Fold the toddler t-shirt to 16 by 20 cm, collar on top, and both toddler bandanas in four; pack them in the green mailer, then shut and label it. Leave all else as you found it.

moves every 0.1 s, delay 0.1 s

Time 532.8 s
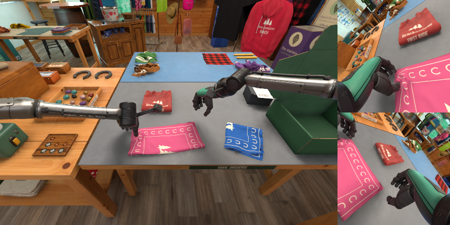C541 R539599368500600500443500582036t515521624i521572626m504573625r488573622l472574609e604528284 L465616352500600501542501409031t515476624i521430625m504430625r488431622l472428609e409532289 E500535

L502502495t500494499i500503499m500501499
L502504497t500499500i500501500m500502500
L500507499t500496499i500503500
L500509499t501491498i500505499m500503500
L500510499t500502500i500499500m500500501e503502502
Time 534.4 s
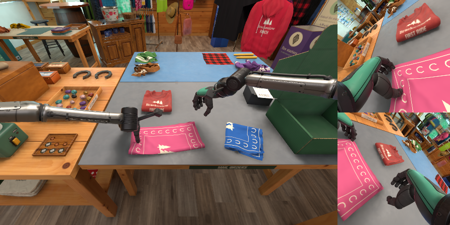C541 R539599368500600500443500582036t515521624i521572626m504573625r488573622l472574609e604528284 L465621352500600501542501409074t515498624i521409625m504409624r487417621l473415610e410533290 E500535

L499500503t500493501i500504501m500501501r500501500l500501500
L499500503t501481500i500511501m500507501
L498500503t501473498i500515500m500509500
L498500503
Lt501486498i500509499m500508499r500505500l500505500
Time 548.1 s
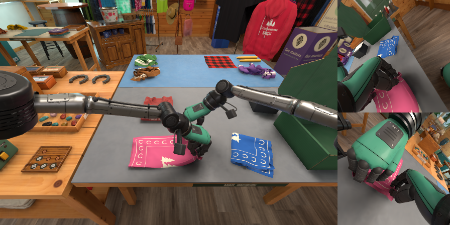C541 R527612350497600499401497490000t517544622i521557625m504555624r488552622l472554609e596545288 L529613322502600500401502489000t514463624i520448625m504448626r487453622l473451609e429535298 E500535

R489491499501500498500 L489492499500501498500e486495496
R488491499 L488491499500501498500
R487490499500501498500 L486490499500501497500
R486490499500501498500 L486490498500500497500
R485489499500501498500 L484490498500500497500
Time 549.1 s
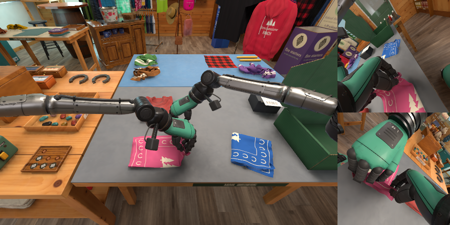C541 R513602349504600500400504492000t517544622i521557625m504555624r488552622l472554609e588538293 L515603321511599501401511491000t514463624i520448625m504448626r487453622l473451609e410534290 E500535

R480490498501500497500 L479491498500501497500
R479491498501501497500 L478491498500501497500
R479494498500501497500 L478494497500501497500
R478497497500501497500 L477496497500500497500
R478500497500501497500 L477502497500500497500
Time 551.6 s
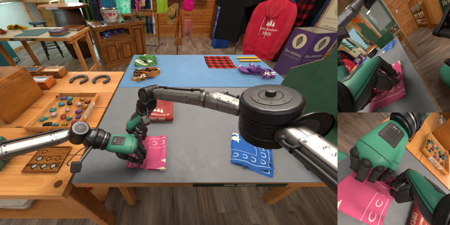C541 R475617345526597501403526496000t517544622i521557625m504555624r488552622l472554609e549542299 L476618318534594501406534496000t514462624i520448625m504448626r487453622l473451609e386549262 E500535

R500499500500500501500t500508497i499492497m501499499r499503501l500502501 L500499500500500501500t502483494i500506498m500504498r500497500l499497501
R500499500500500503500t499492501i500505500m500510501r499510501l497512502 L500499500500500503500t501500498i501492500m500490500r499488501l497485502
R500498500500500504500t499474503i500520500m500522501r500521501l499524501 L500499500500500505500t501519500i500478501m500477501r498471501l498472501e500492505
R501498500499500504500t499468503i500522500m500519501r500524500l501526499 L500499500500500506500t501528500i500474500m500473500r499471501l500471499
R501498500499500504500i500519500m500517500r501517499 L500498500500500505500t500525501i500478500m500481499r501482499l501483499
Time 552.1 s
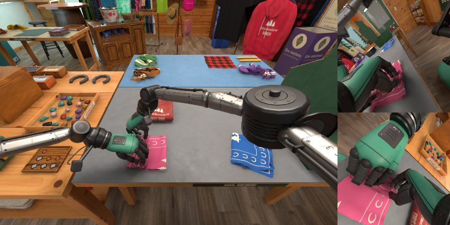C541 R475616345521598501402521496036t516523625i521574626m504574625r487571623l471576610e552543299 L475617318528596501404528496033t515477624i521429626m504428626r486427623l470425611e386546263 E500535

R501499500500500504500r500511499l502509499 L501498500500500505500t500512500m500490499r502490498l502490498
R501499500500500504500r500506499 L501498500500500505500i500496500
R501499500500500504500 L501498500500500505500t500501500
R501499500500500504500 L501498499500500505500
R501499500500500504500 L501499499499500505500
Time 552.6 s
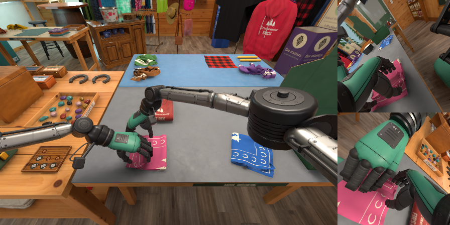C541 R475616345515599501401515496056t515511625i521582625m504582625r487583621l473585609e556544299 L475617318520598501402520496056t515489624i521418625m504418625r488417621l472415609e386544265 E500535

R501499499500500504500 L501499500499500505500
R501499499499500504500 L500499500500500505500
R501499500499500504500 L500499500500500505500
R501499500500501504500 L501499500500500505500
R501500500500500504500 L501499500500500505500
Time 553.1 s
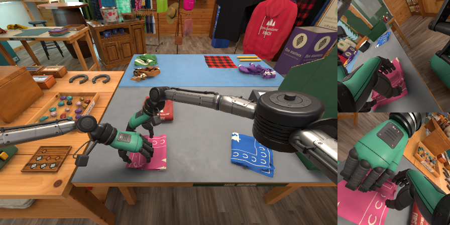C541 R475615345508600500400508496056t515511625i521582625m504582625r487583621l473585609e559546299 L475617318512599500401512496056t515489624i521418625m504418625r488417621l472415609e387542267 E500535

R502500500500500504500 L501499500500500505500
R502499500500500504500 L501499499500500505500
R501499500500500503500 L501499499500500505500
R501499500500500502500 L501499500
hold
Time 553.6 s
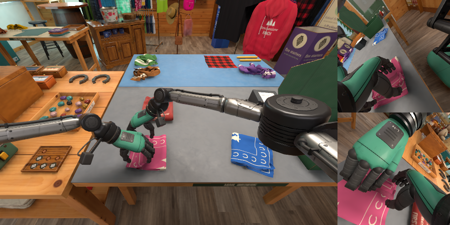C541 R476615345502600500400502496056t515511625i521582625m504582625r487583621l473585609e562547298 L475616318504600500400504496056t515489624i521418625m504418625r488417621l472415609e389541269 E500535

hold
hold
R500502499500500504500 L501501500500500504500
R501504498499500507500 L501503500499500508500
R503505498499500510500 L502504500499500511500e510491514
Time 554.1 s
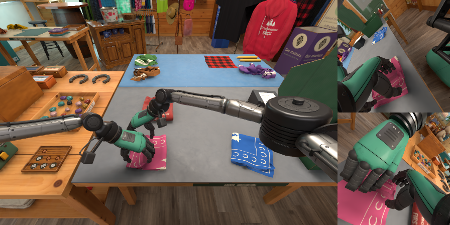C541 R476616344496600499400496496056t515511625i521582625m504582625r487583621l473585609e564549298 L475617318497600499400497496056t515489624i521418625m504418625r488417621l472415609e390540271 E500535

R503503500500500510500 L502504500500500511500
R502503500500500509500 L501502500500500510500
R501502499500500508500 L500501499500500509500
R498500499 L497500499
R495500500 L495499500500500502500
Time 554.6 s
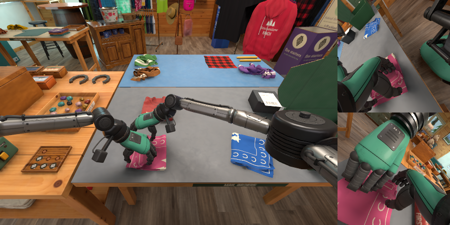C541 R476618344483599499402483496056t515511625i521582625m504582625r487583621l473585609e569555295 L475618318483599499402483496056t515489624i521418625m504418625r488417621l472415609e394537276 E500535

R490500500 L491500500
R488500499 L488500500
R486499499e488497502 L485500499
R485499500e486497502 L485499499
R484499500e485499501 L484499500
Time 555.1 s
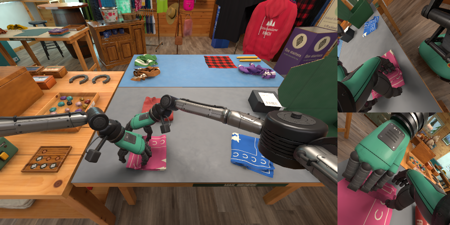C541 R470618344483599499402483496056t515511625i521582625m504582625r487583621l473585609e563555296 L469618318483599499402483496056t515489624i521418625m504418625r488417621l472415609e391537273 E500535

R484500500e486500500 L485500500
R485499500 L486500500
R487499500 L487500500
R487499500 L487499500
R486500499 L487499500
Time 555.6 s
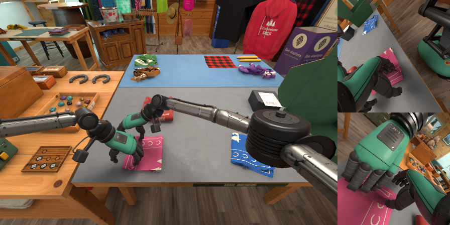C541 R462618344483599499402483496056t515511625i521582625m504582625r487583621l473585609e556555296 L461618318483599499402483496056t515489624i521418625m504418625r488417621l472415609e387537268 E500535

R486500500 L487499499
R487499500 L487500500
R488499500 L487500500
R489499500 L488500500
R491499500500501500500 L490499500
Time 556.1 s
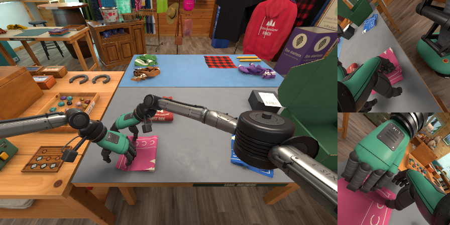C541 R456617344483599499402483496056t515511625i521582625m504582625r487583621l473585609e549555295 L455618318483599499402483496056t515489624i521418625m504418625r488417621l472415609e385537264 E500535

R494498500 L491498500500498499500
R496496500500502500500 L492496501500496498500
R496492501500503499500 L492492502500495497500
R496487501500503498500 L493488503501495497500
R497484502500503498500 L493485504501494496500
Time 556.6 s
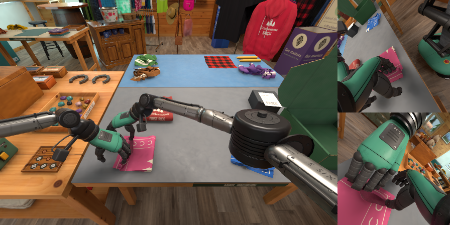C541 R454614345484599500401484500056t515511625i521582625m504582625r487583621l473585609e547553296 L451615318487599499401487490056t515489624i521418625m504418625r488417621l472415609e382536260 E500535

R498482503500503499500e502485504 L494483505500494496500
R499482503500503499500 L495483505500494497500
R500487502 L497488504
L499496501500499499500
hold
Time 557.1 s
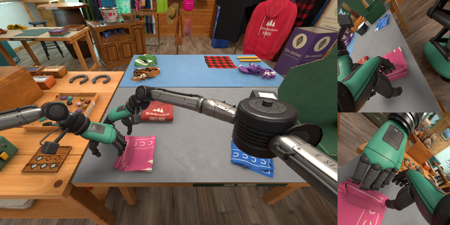C541 R453608346486599500401486504056t515511625i521582625m504582625r487583621l473585609e548548297 L449609320492600498402491483056t515489624i521418625m504418625r488417621l472415609e381535256 E500535

hold
hold
R505498500t500506500i500494500m500494500r500495500l500495500 L499496500t500494500i500506500m500505500r500505500l500506500
R510497499500500499500i500490500m500490500l500490500 L498493501500502499500i500510500
R515496500t500506500i500495500m500495500r500495500 L497491502500503498500i500505500m500505500r500505500l500505500
R517497499500499498500t500504500i500495500m500495500r500495500l500497500 L498491503500503498500t500496500i500505500m500505500r500505500l500505500
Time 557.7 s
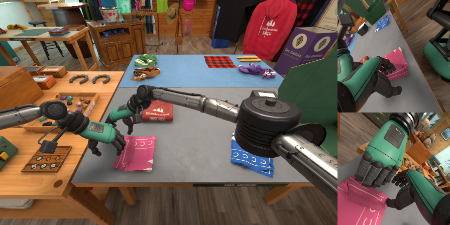C541 R456607346487599500401487503043t515517625i521575625m504575625r487578621l473576609e552547298 L449607321493600499401493485045t515484624i521425626m504423625r488422621l472421609e380535256 E500535

R519497499t500504500r500495500l500499500 L497490503500503498500t500496500m500505500r500505500e499495499
R519496498500499498500t500501500i500499500m500499500 L497490503501503498500
R520497498500500498500t500508498i500495499m500498499 L497489504501504498500i500502500m500501500
R521497497500500498500t500502500i500499500m500499500 L497489504500504497500t500492499i500504499m500502499
R521499496499499498500 L497490504500505497500t500499500i500501500m500501500
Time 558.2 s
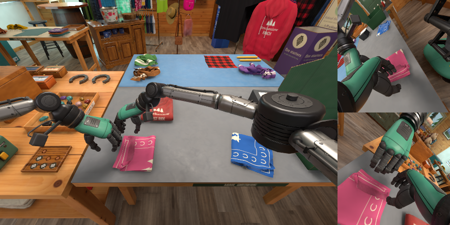C541 R466606345490600500401490503033t515523624i521570625m504572625r487573621l472575609e562545299 L447602323497600500400497491035t515479624i521429625m504428625r488427621l472425609e380533256 E500535

R521499496499499497500m500501501e516493500 L498491504500505497500i500498500m500499500
R520499494i500501500e518492499 L499491504500505498500m500499500
R521500493500500498500 L499492505500505499500
R522503488500499498500 L500494505500506500500
R522505484 L500494505500506500500
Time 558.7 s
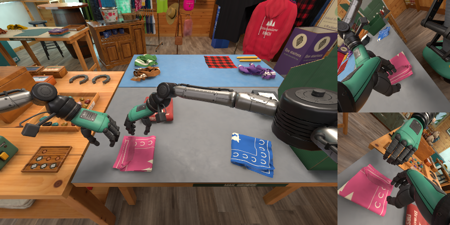C541 R477606342494600500400494502036t515521625i521572625m504573626r487573621l472575609e572543298 L447598325500600500400500500036t515479624i521427625m504428625r488427621l472425609e381533258 E500535

R521507481499499498500 L500494505500506500500
R519508480 L500495505500506500500
R516509481500499498500 L500496504500506500500
R512510484e514497496 L500497504500506500500
R508510489 L500496503500505500500
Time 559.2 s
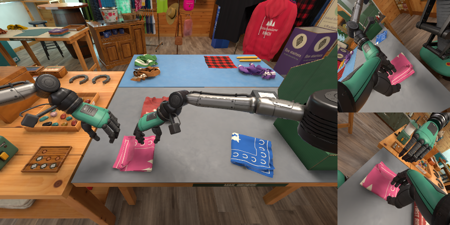C541 R486610332496600500400496500036t515521625i521572625m504573626r487573621l472575609e582542295 L447596327500600500401500511036t515479624i521427625m504428625r488427621l472425609e383533262 E500535

R505510494499500499500 L500497503500505500500
R502510496 L501497503500504500500
R501511498 L501498502500503500500
R501511498 L501498501500502500500
R501511498 L502498501500502500500
